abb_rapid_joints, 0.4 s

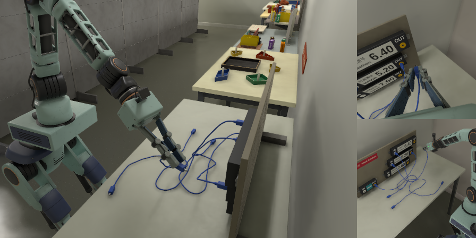R joints 29 15 12 115 68 -1 110, 633 -193 248, 75 -22 -63, -29 -96 -1, 14. Torso joints 303. Base. Camera 845 -712 666, -32 82 -48, 93 38 2
MoveAbsJ [28.6,14.6,11.6,114.9,67.6,-1.1,109.9], vmax, fine, tool0;
g_MoveTo 13.6;
Set_torso [303.0];
Set_base [0.0,0.0,0.0];

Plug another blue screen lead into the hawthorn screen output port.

MoveAbsJ [30.6,22.5,8.9,99.4,64.2,16.5,101.3], vmax, fine, tool0;
g_MoveTo 7.8;
Set_torso [301.9];
Set_base [0.1,0.0,0.0];
